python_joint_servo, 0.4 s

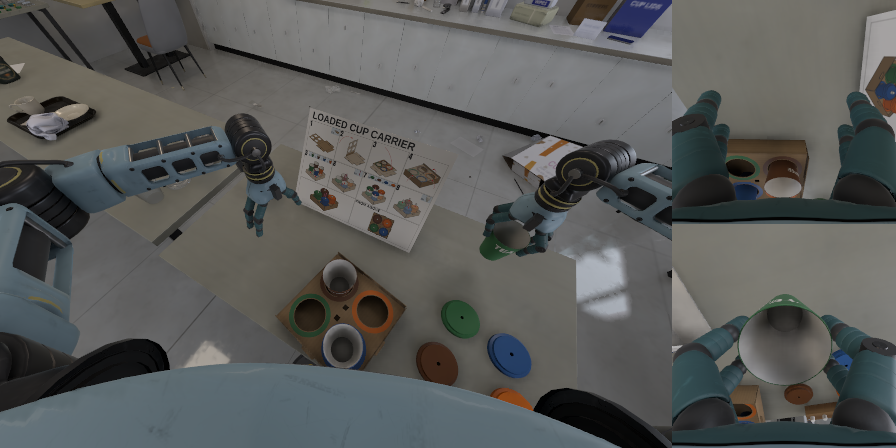R joints 83 76 -91 106 -94 83 -23, 441 -370 160, 1 -1 -100, -60 -80 0, 61, tips 19 -37 131, 19 40 131, -19 39 131, -19 -37 131. L joints 78 51 -86 105 -99 87 19, 464 200 150, 0 0 -100, 81 -58 0, 112, tips 18 66 131, 19 -66 131, -19 -66 131, -19 66 131. Torso joints 737. Base. Head 6 56. Camera 124 6 630, 55 6 -83, 10 -100 0
right.servo_j([1.447, 1.330, -1.582, 1.855, -1.646, 1.449, -0.398])
right.gripper.move(0.061)
right.move_thumb(0.019, -0.037, 0.131)
right.move_index(0.019, 0.040, 0.131)
right.move_middle(-0.019, 0.039, 0.131)
right.move_ring(-0.019, -0.037, 0.131)
left.servo_j([1.366, 0.885, -1.507, 1.833, -1.723, 1.515, 0.328])
left.gripper.move(0.112)
left.move_thumb(0.018, 0.066, 0.131)
left.move_index(0.019, -0.066, 0.131)
left.move_middle(-0.019, -0.066, 0.131)
left.move_ring(-0.019, 0.066, 0.131)
torso.move(0.737)
base.move(0.000, 0.000, 0.000)
head.move(0.100, 0.980)

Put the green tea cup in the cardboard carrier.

right.servo_j([1.481, 1.170, -1.554, 2.083, -1.636, 1.524, -0.022])
right.gripper.move(0.046)
right.move_thumb(0.019, -0.031, 0.130)
right.move_index(0.019, 0.031, 0.130)
right.move_middle(-0.019, 0.029, 0.130)
right.move_ring(-0.019, -0.029, 0.130)
left.servo_j([1.367, 0.886, -1.506, 1.834, -1.723, 1.515, 0.328])
left.move_index(0.019, -0.066, 0.132)
